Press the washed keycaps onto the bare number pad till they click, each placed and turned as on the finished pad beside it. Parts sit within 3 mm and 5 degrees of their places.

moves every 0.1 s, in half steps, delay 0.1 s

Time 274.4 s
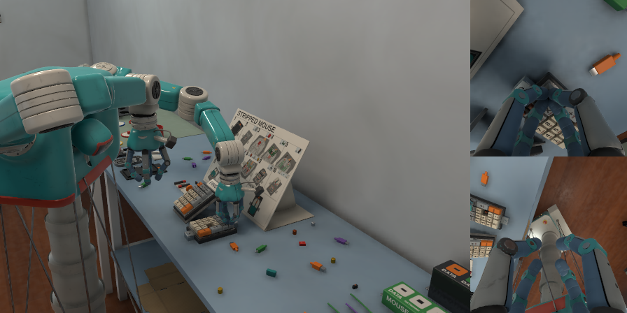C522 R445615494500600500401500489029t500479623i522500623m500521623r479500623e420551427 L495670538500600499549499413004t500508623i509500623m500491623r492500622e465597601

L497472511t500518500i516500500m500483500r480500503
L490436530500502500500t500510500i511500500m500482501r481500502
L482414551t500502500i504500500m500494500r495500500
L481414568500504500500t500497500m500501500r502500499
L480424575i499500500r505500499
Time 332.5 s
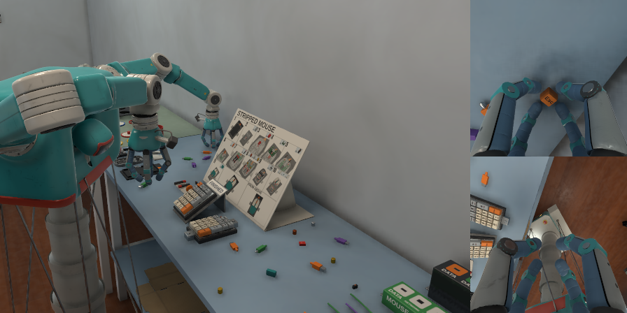C522 R445615494500600500401500489029t500479623i522500623m500521623r479500623e420551427 L475676722500600500487500599029t500521623i521500623m500478623r478500623e422584690

hold
Lt500497501i496500500m500505500r505500500
Lt500496501i495500500m500506500r506500500
Lt500496501i495500500m500506500r506500500
Lt500494500i495500500m500506500r506500500
Lt500494500i495500500m500506500r506500500
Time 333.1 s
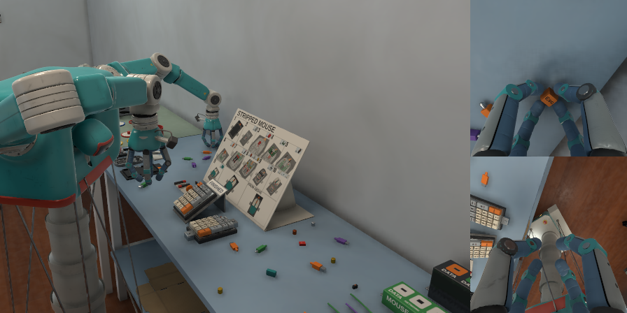C522 R445615494500600500401500489029t500479623i522500623m500521623r479500623e420551427 L475676722500600500487500599020t500518624i517500623m500484624r484500624e422584690

L500498500t500494500i494500500m500506500r506500500
Lt500497499i494500499m500502499
Lt500496498i496500498m500506497r505500497
Lt500493496i491500495m500511494r511500494
Lt500492496i489500494m500513494r512500493
Lt500492496m500512494
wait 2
L498474499500502500500
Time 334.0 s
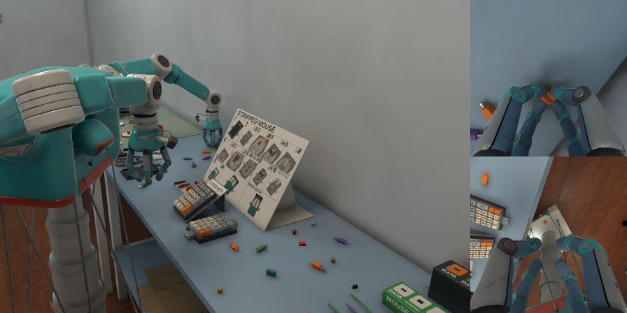C522 R445615494500600500401500489029t500479623i522500623m500521623r479500623e420551427 L475676722500600500487500599012t500513624i513500623m500488624r488500623e422584690

L496448495500504500500
L494430473499510498500
L487428443500516500500
L483446422500518500500
L480468406500518500500
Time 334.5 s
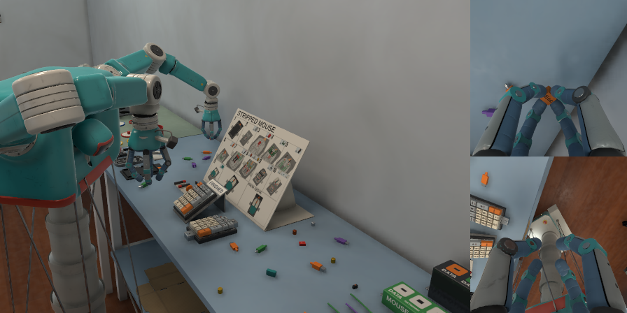C522 R445615494500600500401500489029t500479623i522500623m500521623r479500623e420551427 L474664715500600500495500600012t500513623i513500623m500488624r488500623e416573692

L479480400500518500500
L478484398498518501500
L478484396498518501500
L478484398500518500500
L478486398500518500500
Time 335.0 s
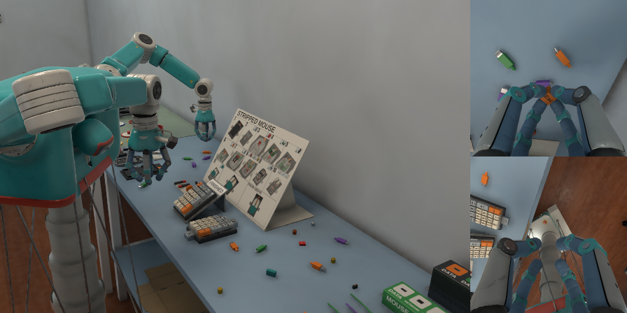C522 R445615494500600500401500489029t500479623i522500623m500521623r479500623e420551427 L468658688500600500512500599012t500513623i513500623m500488624r488500623e407565693

L477486401498520501500
L476484399498520501500
L476484399498518501500
L478486398498518501500
L478486398500518500500e537506491
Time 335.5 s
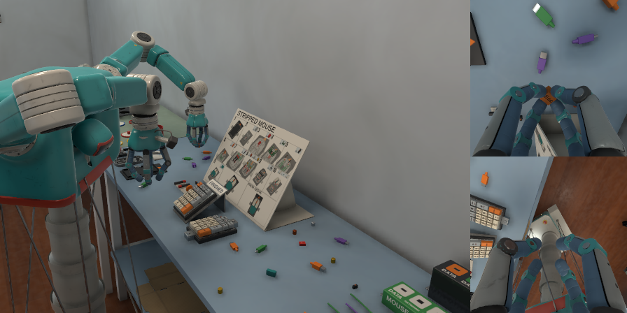C522 R445615494500600500401500489029t500479623i522500623m500521623r479500623e420551427 L462654660501600500529500596012t500513623i513500623m500488624r488500623e408564692

L483484399500518500500
L486482398500518500500
L491486398501518502500
L501486398498518501500
L509484395498518501500
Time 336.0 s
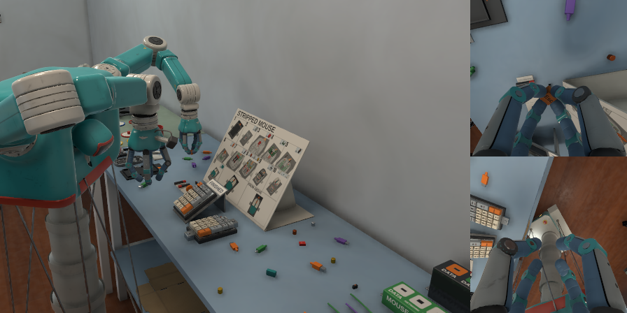C522 R445615494500600500401500489029t500479623i522500623m500521623r479500623e420551427 L458650632500600501546499589012t500513623i513500623m500488624r488500623e423568688

L515482395500518500500
L522482399500518500500e588516432
L529484400498520501500e583512421
L535482400498520501500
L538482403500518500500
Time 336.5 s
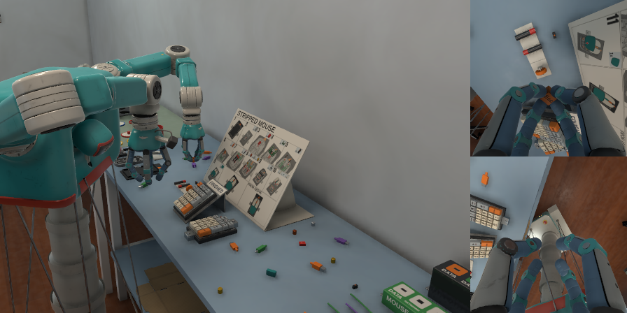C522 R445615494500600500401500489029t500479623i522500623m500521623r479500623e420551427 L464646603500600500561500579012t500513623i513500623m500488624r488500623e447574671

L541486405499518498500
L541492405499518498500
L541496405500518500500
L541498405500518500500
L541506406499518498500
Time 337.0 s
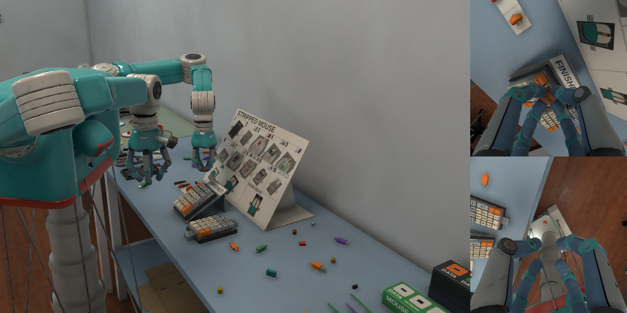C522 R445615494500600500401500489029t500479623i522500623m500521623r479500623e420551427 L475644576500600500574500567012t500513623i513500623m500488624r488500623e463577646

L538516411499518498500
L534540419500518500500
L528560433500518500500
L520562456499514498500
L512550478499510498500i489500494r510500495
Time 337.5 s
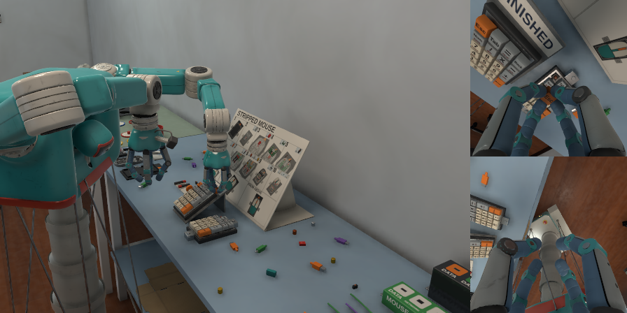C522 R445615494500600500401500489029t500479623i522500623m500521623r479500623e420551427 L486653553499600501585500553012t500513623i513500623m500488624r488500623e468585621

L503528491498506499500
L499506498
hold
hold
L499512502
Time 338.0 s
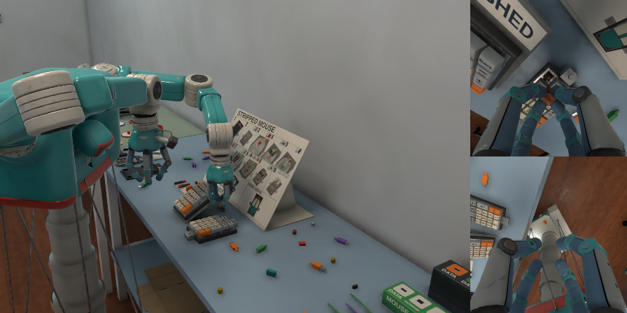C522 R445615494500600500401500489029t500479623i522500623m500521623r479500623e420551427 L487660549500600500587500549012t500513623i513500623m500488624r488500623e468590617

L500526506
L500526506
L499522504
L499520502
L498516501
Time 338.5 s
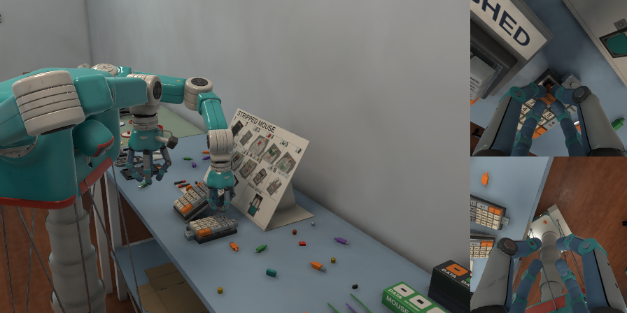C522 R445615494500600500401500489029t500479623i522500623m500521623r479500623e420551427 L488666551500600500587500549012t500513623i513500623m500488624r488500623e468593618

hold
L498500501
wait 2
L500496500t500494497i492500496m500508496r508500496
Lt500498499i497500499m500503499r503500499
Lt500501500i501500500m500499500r499500500
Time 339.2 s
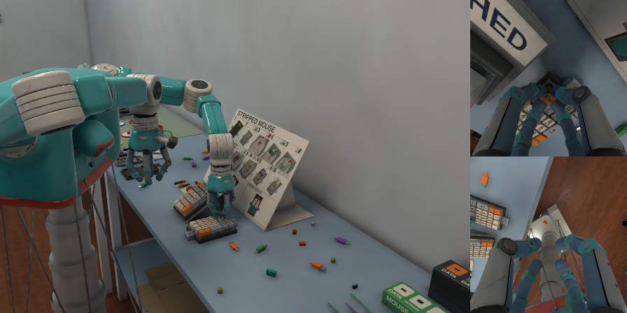C522 R445615494500600500401500489029t500479623i522500623m500521623r479500623e420551427 L488669551500600500587500549012t500513624i513500623m500487624r488500624e467595618

Lt500502500i502500500m500498500r498500500
Lt500503500i503500500m500497500r497500500
Lt500504500i504500500m500496500r496500500
Lt500505500i505500500m500494500r494500500
Lm500495499r495500499
